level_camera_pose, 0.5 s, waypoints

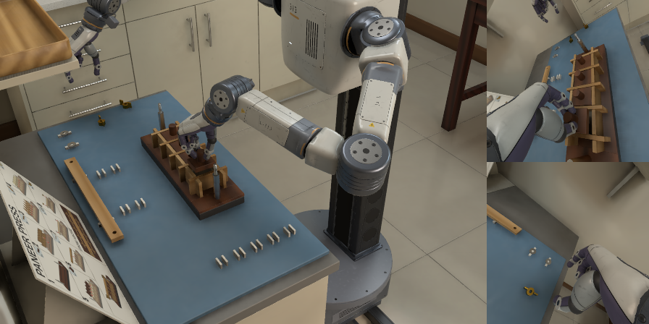R -485 782 1462, 0 100 0, -85 0 -52, 40, tips 16 9 124, 15 85 125, 6 44 74, -10 40 66, -21 39 59. L -131 827 1130, -1 100 -4, 86 -1 -50, 13, tips 15 -31 124, 24 -58 126, 6 -60 125, -10 -41 60, -21 -41 54. Base. Camera 1758, -2 60 80, 100 3 0
R379696616500600500415500448040t500500500i500500500m500500500r500500500l500500500 L467707532499600496586499450013t500500500i500500500m500500500r500500500l500500500 B500500500

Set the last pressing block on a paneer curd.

R379696616500600500415500448041t499500500 L467709534498599488586496450000t501493498i499504499m500502499
